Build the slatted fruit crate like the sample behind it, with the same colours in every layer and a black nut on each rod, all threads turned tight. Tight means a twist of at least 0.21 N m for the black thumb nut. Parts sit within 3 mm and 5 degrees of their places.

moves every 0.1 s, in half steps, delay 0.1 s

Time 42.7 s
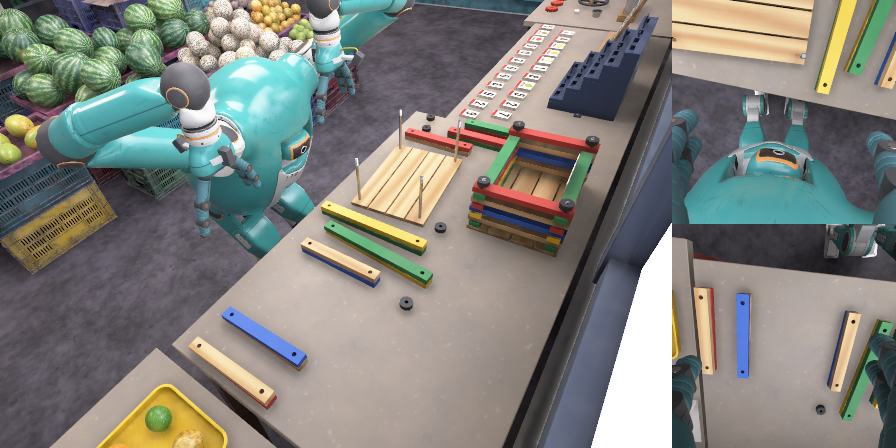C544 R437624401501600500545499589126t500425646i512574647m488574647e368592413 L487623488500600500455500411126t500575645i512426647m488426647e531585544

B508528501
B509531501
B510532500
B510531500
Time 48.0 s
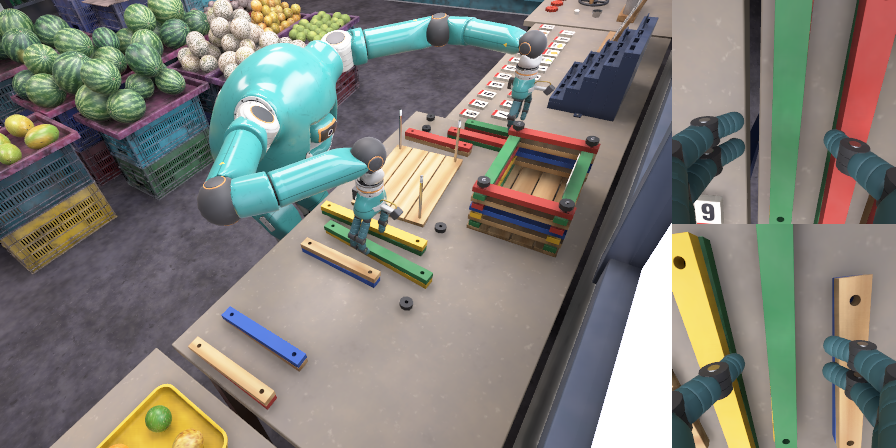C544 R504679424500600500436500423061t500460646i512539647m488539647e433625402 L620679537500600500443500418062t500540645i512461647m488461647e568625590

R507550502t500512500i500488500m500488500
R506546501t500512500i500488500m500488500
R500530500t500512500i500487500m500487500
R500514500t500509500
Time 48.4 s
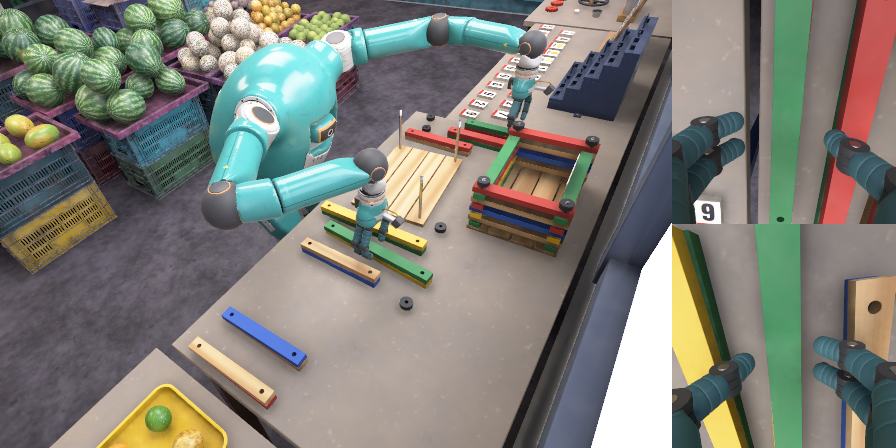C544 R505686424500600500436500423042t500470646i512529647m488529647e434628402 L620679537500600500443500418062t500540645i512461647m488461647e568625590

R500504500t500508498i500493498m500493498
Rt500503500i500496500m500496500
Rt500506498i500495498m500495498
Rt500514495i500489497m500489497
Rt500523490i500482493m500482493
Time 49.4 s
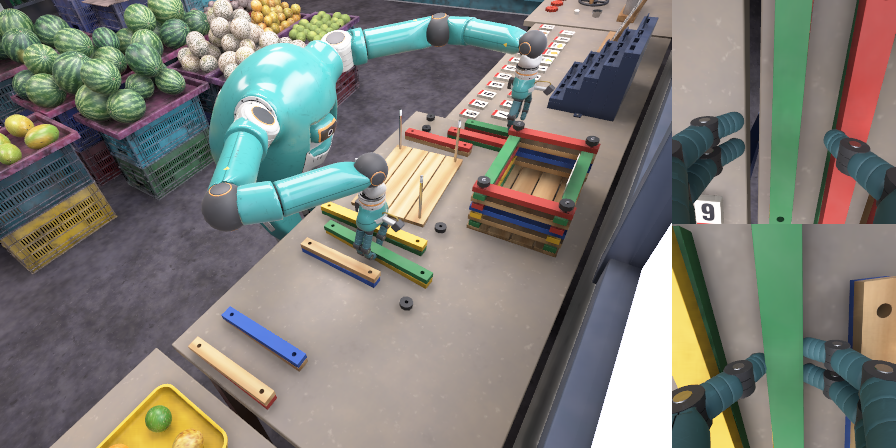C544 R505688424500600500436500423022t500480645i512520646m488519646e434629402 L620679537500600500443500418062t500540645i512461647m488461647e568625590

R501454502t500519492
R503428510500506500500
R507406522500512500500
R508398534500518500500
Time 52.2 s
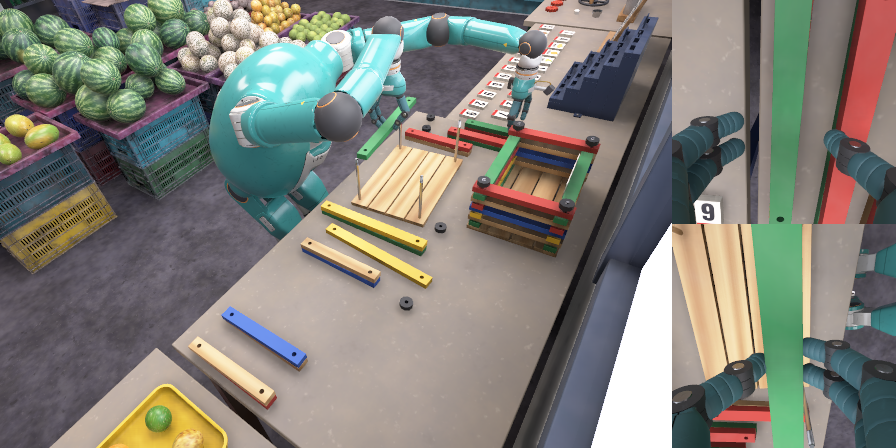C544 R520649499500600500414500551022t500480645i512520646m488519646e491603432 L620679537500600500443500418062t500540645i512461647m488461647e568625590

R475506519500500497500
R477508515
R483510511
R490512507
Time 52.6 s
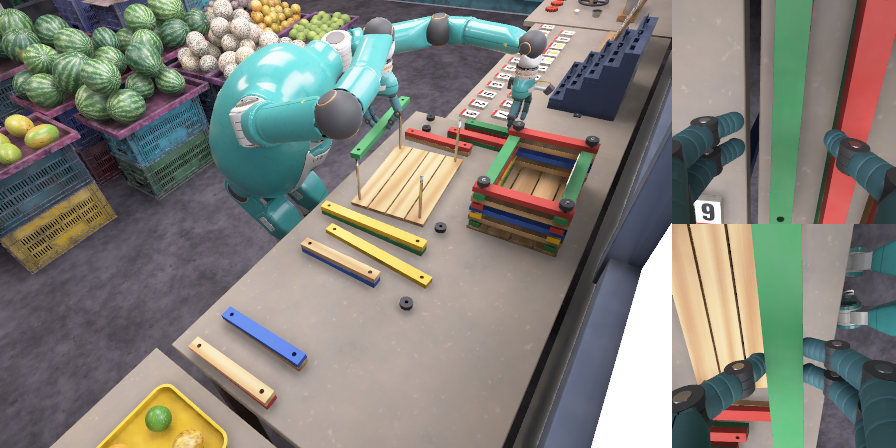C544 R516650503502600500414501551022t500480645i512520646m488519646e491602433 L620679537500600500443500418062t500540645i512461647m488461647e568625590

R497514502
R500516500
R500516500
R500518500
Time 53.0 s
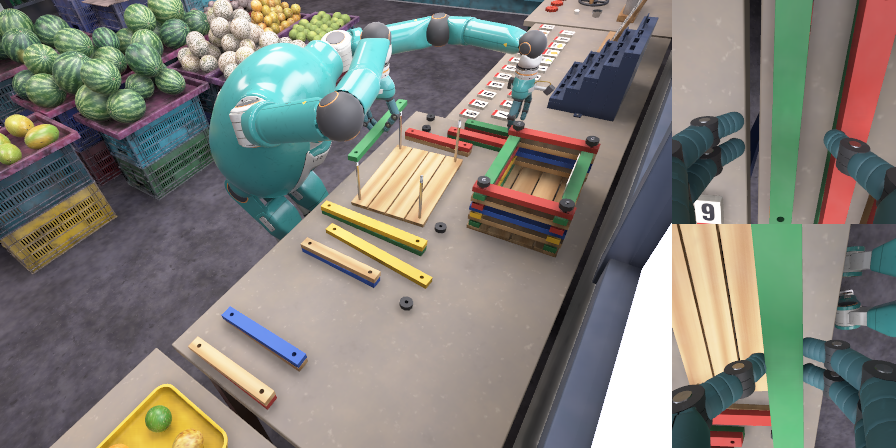C544 R515653504501600500414501551022t500480645i512520646m488519646e492604433 L620679537500600500443500418062t500540645i512461647m488461647e568625590

R498522501
R498524501
R500524500
R500520500
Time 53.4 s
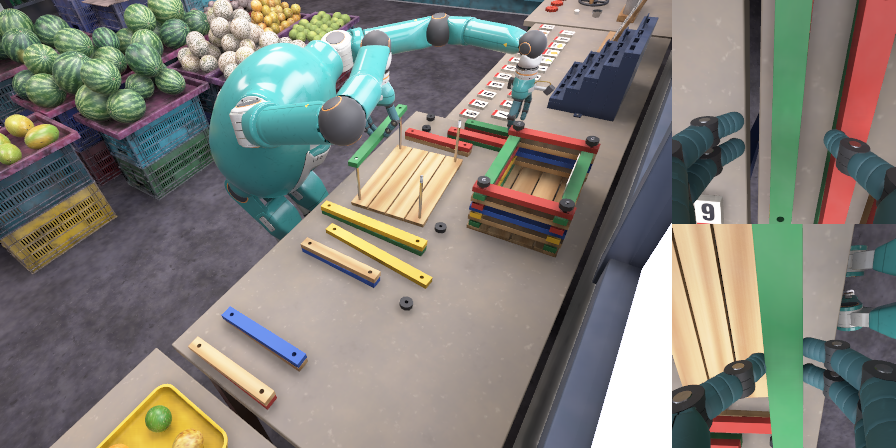C544 R514657504501600500414501551022t500480645i512520646m488519646e493606432 L620679537500600500443500418062t500540645i512461647m488461647e568625590

R500512500
hold
hold
hold
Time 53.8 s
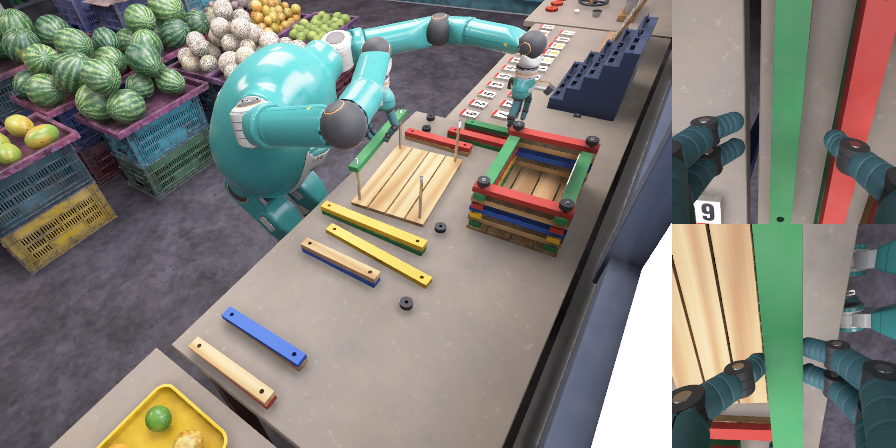C544 R514660504501600500414501551022t500480645i512520646m488519646e493608432 L620679537500600500443500418062t500540645i512461647m488461647e568625590

R500524500501500502500
R502552499504500505500
R502574499
R500584500
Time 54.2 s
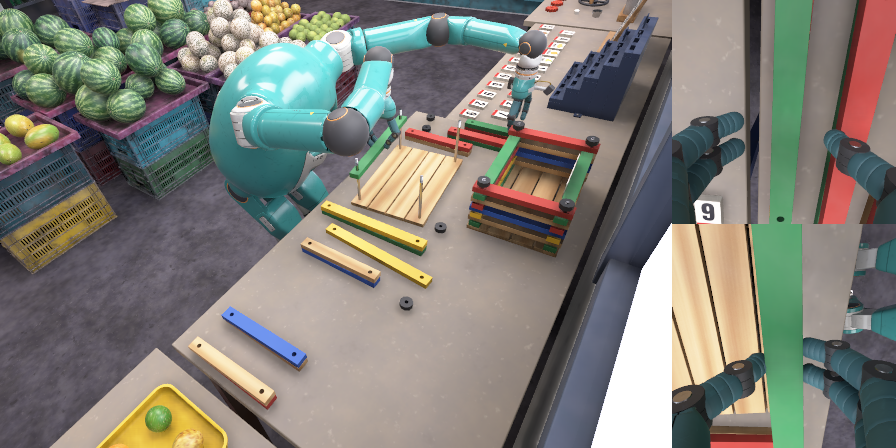C544 R515668504499600502414498551022t500480645i512520646m488519646e494611431 L620679537500600500443500418062t500540645i512461647m488461647e568625590

R497586500e508542497
R497578500
R498558501
R500536500
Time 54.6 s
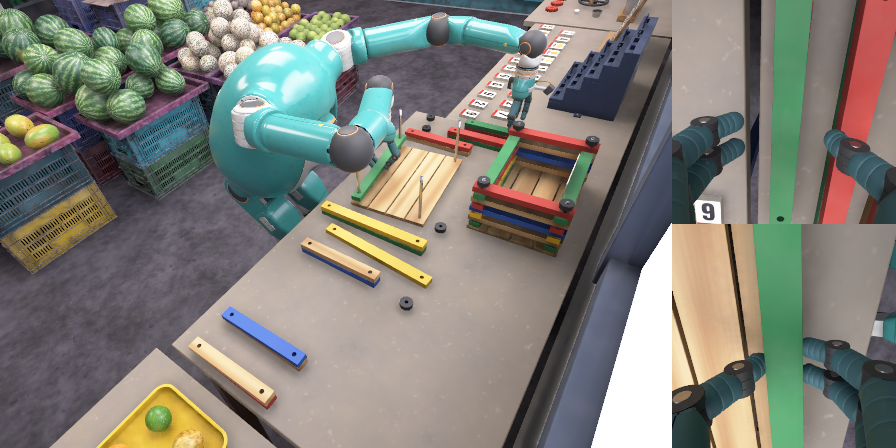C544 R515686504499600502414498551022t500480645i512519646m488519646e496621431 L620679537500600500443500418062t500540645i512461647m488461647e568625590

R500516500
hold
hold
hold
Rt500510496i500491497m500491497 L502524496t500492500i500508500m500508500
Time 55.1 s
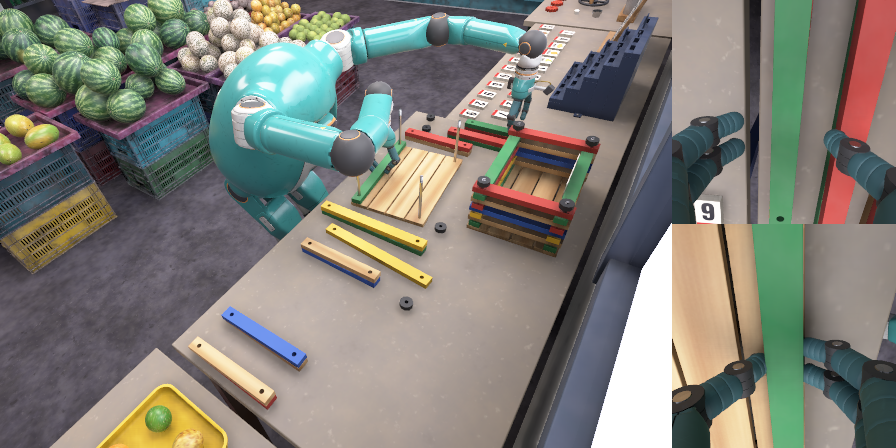C544 R515688504500600502414499551022t500480644i512520646m488520646e496624431 L620679537500600500443500418062t500540645i512461647m488461647e568625590

R500504500t500499500i500499500m500499500 L504546492t500488500i500512500m500512500
R500502500t500499500i500501500m500501500 L504544495t500488500i500512500m500512500
R500496500t500497500i500503500m500503500 L502526499t500488500i500512500m500512500
R500476500t500496500i500504500m500504500 L500512500t500488500i500513500m500513500
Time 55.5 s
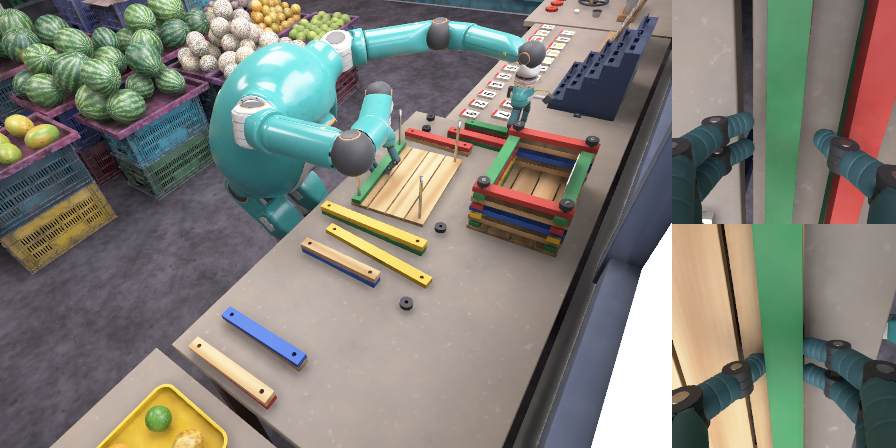C544 R515688504500600502414499551025t500479644i512521647m488521646e496624431 L621686536500600500443500418040t500529646i512472647m488472647e568629589

R501450494500498500500t500492500i500508500m500508500 Lt500493498i500506498m500506498
R497426477500494500500t500484501i500516500m500516500 Lt500497500i500503500m500503500
R492412460500490500500t500485501 Lt500495499i500504499m500504499
R490410447500488500500i500510500m500510500 Lt500486496i500511497m500511497
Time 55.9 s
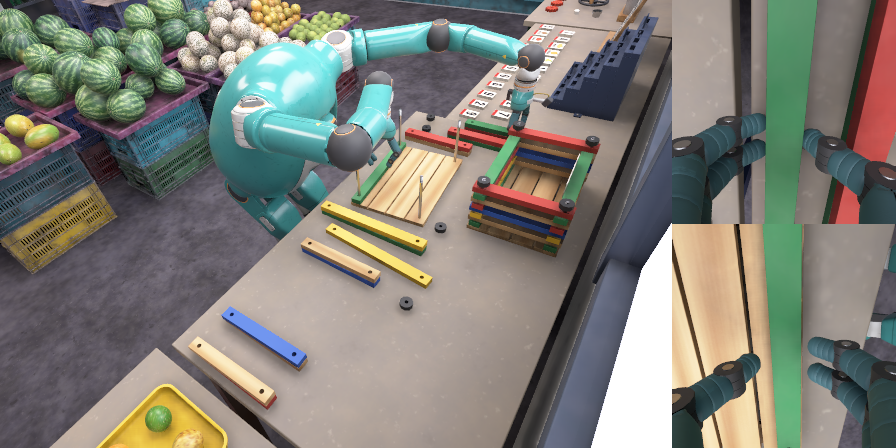C544 R514679502500600502413499549042t500470645i512529647m488529647e494619429 L621687536500600500443500418026t500522645i512479646m488479646e568629589

R488412441498486501500 Lt500477490i500518493m500518493
R488414439498486501500 Lt500476489i500519493m500519493
R486420435500484500500 Lt500478491i500518494m500518494
R479442423500482500500 Lt500480491i500517494m500517494
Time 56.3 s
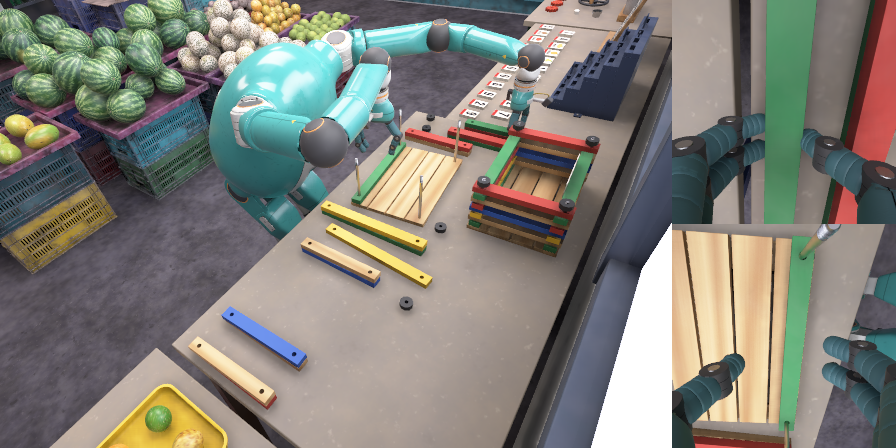C544 R512659489500600502408499540061t500460645i512538647m488538647e482610421 L621687536500600500443500418022t500520645i512480646m488480646e568629589

R475466411498478501500e417496455 L500496500t500481492i500516494m500516494
R471486404498476501500e407504455 L500480500
R469498400498474501500 L499456498500502500500t500482493i500515495m500515495
R466508400500474500500 L491428489500508500500
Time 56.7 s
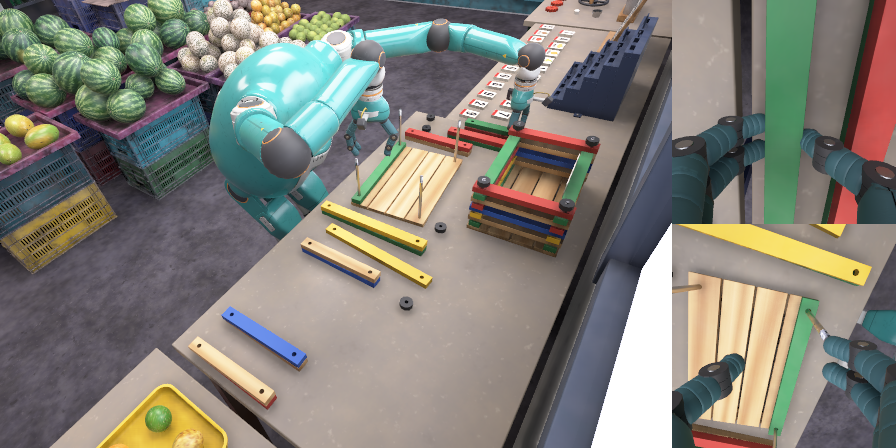C544 R506650471499600502403499525061t500460645i512539647m488538647e463608411 L621686536500600500443500418022t500520645i512480646m488480646e568629589

R464516401500474500500 L481412479500514500500
R460520402497474500500 L472404471500520500500
R457522404497474500500 L466406466500524500500t500483493
R457522407500476500500 L462408464501526502500i500514495m500514495
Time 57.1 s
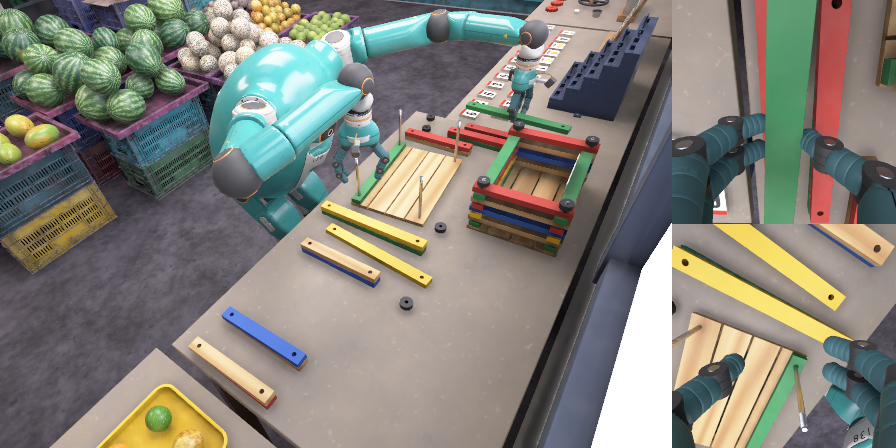C544 R498653449499600501400499506061t500460645i512539647m488538647e440612405 L617668532500600500435500424022t500520645i512480646m488480646e567621587

R457522407500476500500 L461410462501526502500
R454522407500474500500 L460412458500530500500
R451522409497474500500 L453420453500534500500
R447522412497474500500 L446444446501538502500e483460465
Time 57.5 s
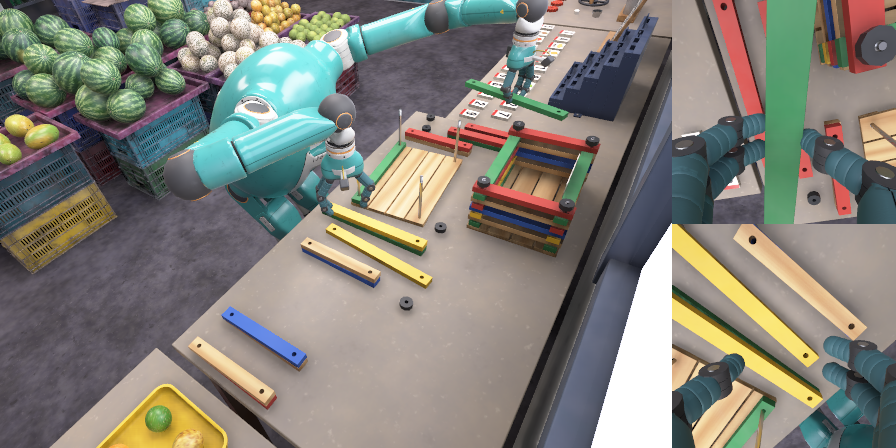C544 R489658428499600502401500487061t500460645i512539647m488538647e418611407 L608648524500600500421500439022t500520645i512480646m488480646e565611581

R446522413500474500500 L437470438501544502500e483462468
R445522411500474500500e441490528 L434488434500548500500
R441522414498474501500 L433498433500548500500
R441522417499474498500 L433500433498548501500
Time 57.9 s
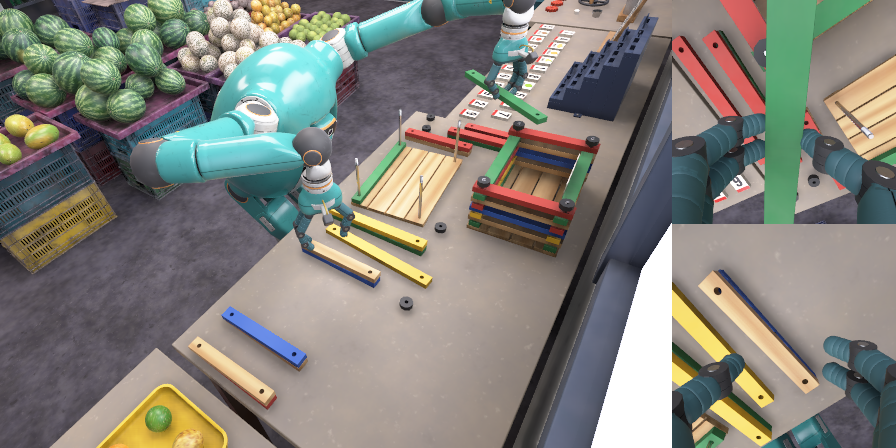C544 R477663408500600501405500468061t500460645i512539647m488538647e403607413 L595640511501600500405501468022t500520645i512480646m488480646e562604574

R437524418500474500500 L432500434500548503500
R435522419498474501500 L432500434501548502500
R435522422497474500500 L433504433500548500500
R433522423499474498500e480502513 L433516433498546501500
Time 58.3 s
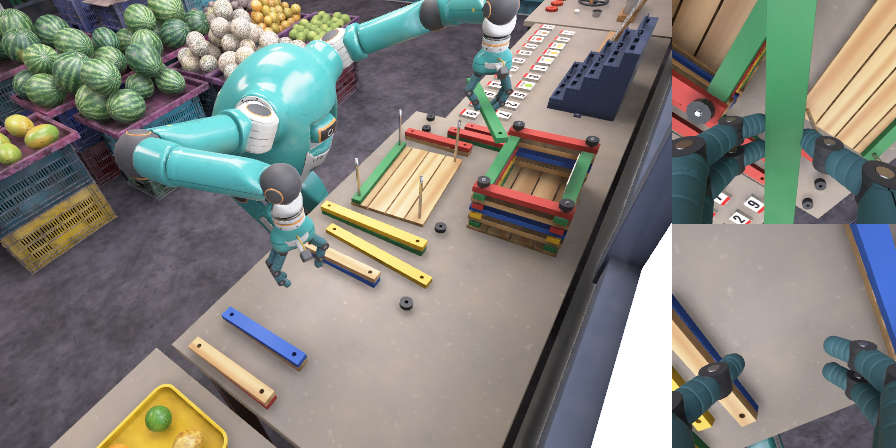C544 R463668390500600501413500451061t500460645i512539647m488538647e395605418 L580640496500600500400500504022t500520645i512480646m488480646e560604564

R430522422500474500500e485506507 L433528436498546501500
R430522425498474501500e491504505 L439534441500544500500
R428522426498476501500 L448534449500538500500
R425522429498476501500 L462530464498526501500
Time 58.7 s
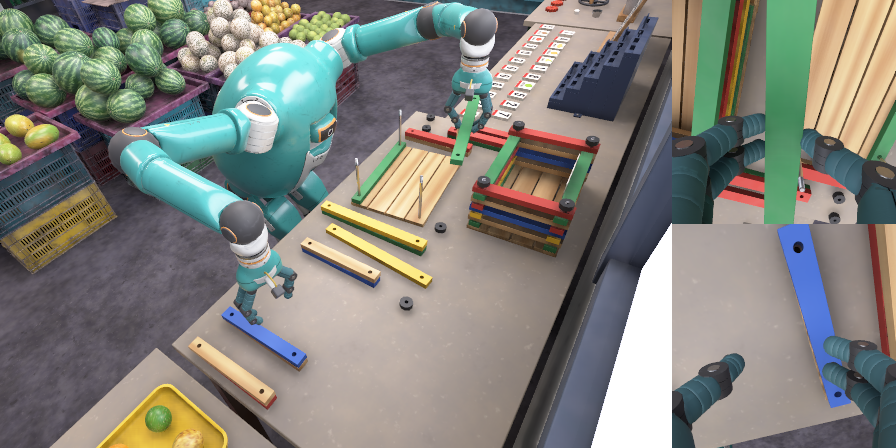C544 R448673373500600501424500435061t500460645i512539647m488538647e391605420 L566645482500600500408500539022t500520645i512480646m488480646e556606553

R425522432500474500500 L477518477498516501500
R432520438500476500500 L490508490500508500500
R439516446498480501500
R455512461498484501500
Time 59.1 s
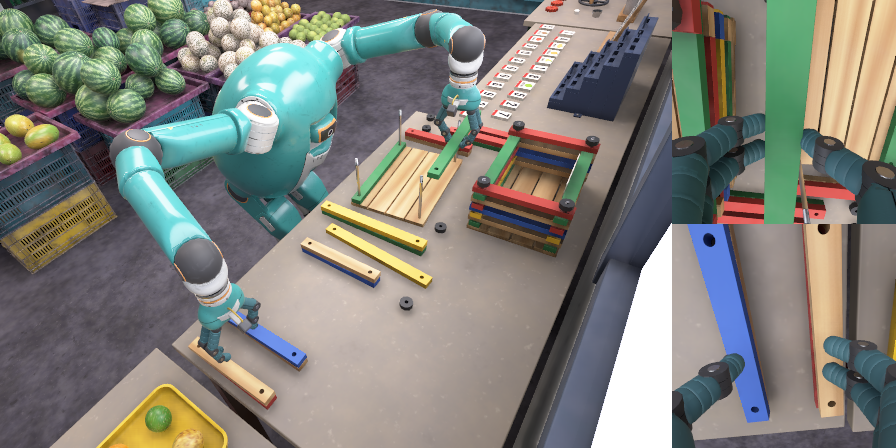C544 R432678358500600501437501423061t500460645i512539647m488538647e392606419 L560649476500600500414500551022t500520645i512480646m488480646e555609549

R473508478500490500500
R487504490
hold
hold
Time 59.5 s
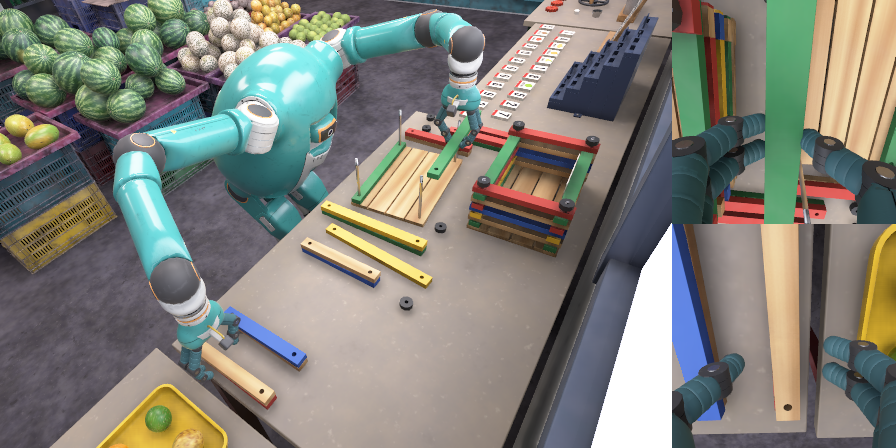C544 R425680352500600500443500418061t500460645i512539647m488538647e394607418 L560649476500600500414500551022t500520645i512480646m488480646e555609549

hold
L488500507
L473502514501500502500
L467504516
L468506514502498503500
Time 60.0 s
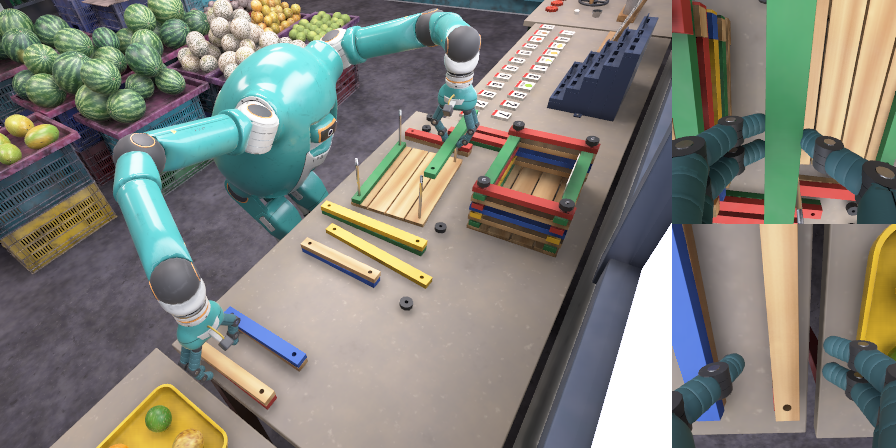C544 R425680352500600500443500418061t500460645i512539647m488538647e394607418 L557649478500600500414500551022t500520645i512480646m488480646e555609550

L479506511
L489506506
L496508501
L498510501
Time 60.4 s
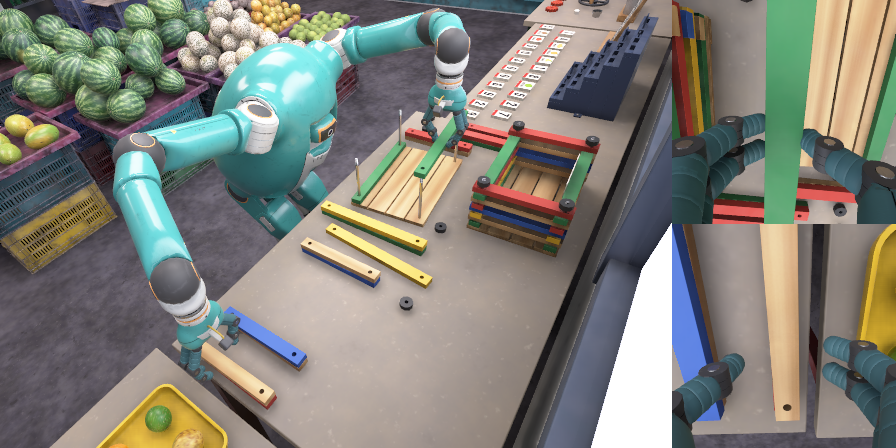C544 R425680352500600500443500418061t500460645i512539647m488538647e394607418 L552651480499600501414498551022t500520645i512480646m488480646e557609552

L500514500
L500516500
L500522500
L500524500
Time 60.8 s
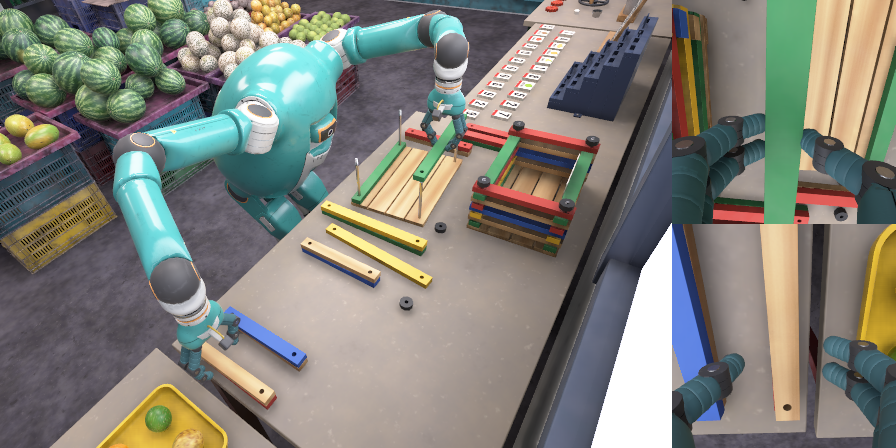C544 R425680352500600500443500418061t500460645i512539647m488538647e394607418 L552654480498600501414498551022t500520645i512480646m488480646e557611553

L500524500
L500520500
L500512500
hold
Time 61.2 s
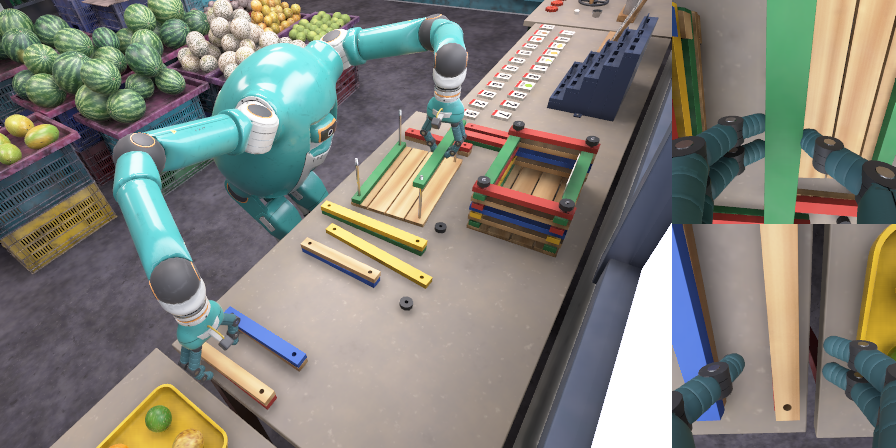C544 R425680352500600500443500418061t500460645i512539647m488538647e394607418 L552659480498600501414498551022t500520645i512480646m488480646e558614553

hold
hold
L501524502498500497500
L501552502
L501576502499500498500
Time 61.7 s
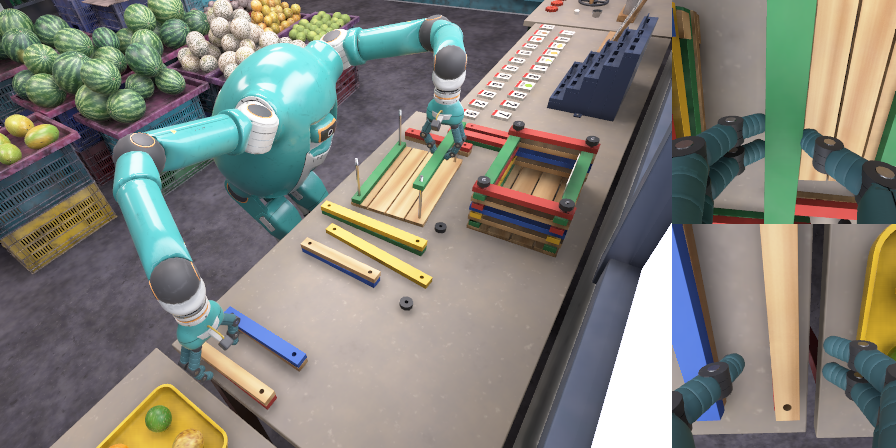C544 R425680352500600500443500418061t500460645i512539647m488538647e394607418 L552661480500600500414499551022t500520645i512480646m488480646e559615554

L500586500e509540505
L498588501e507538502
Re496506501 L498578501
L500560500
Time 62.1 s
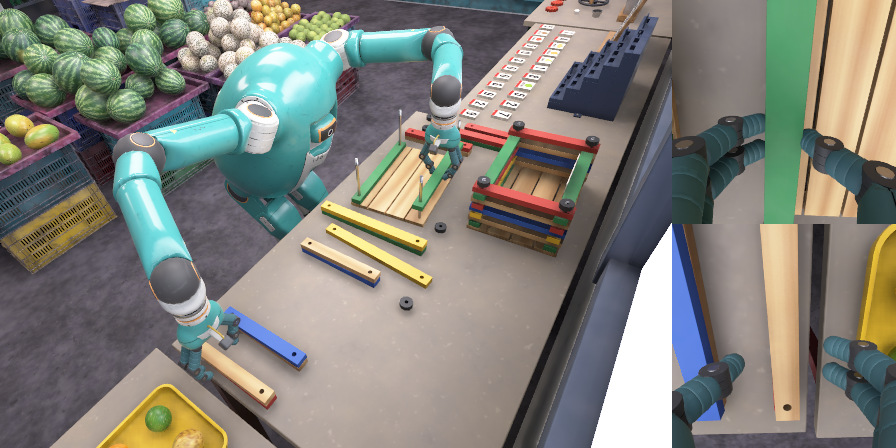C544 R425679352500600500443500418061t500460645i512539647m488538647e394607418 L552679480500600500414500550022t500520645i512480646m488480646e561623555

L500538500
L500516500
hold
L500506500
